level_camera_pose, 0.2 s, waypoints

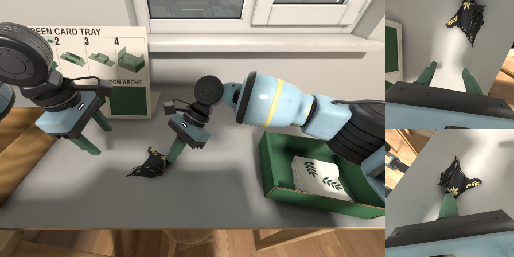R -60 355 233, -50 76 -41, -65 -1 76, 0. L -235 284 242, 10 99 7, -4 8 -100, 62. Base. Head 0 46. Camera 1152, 0 72 70, 100 0 0
R485589308450576459435499576000 L441571310510599507496508400062 B500500500 E500500

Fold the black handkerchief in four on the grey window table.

R485590308451577459435499576000 L445571308512599511512509401056
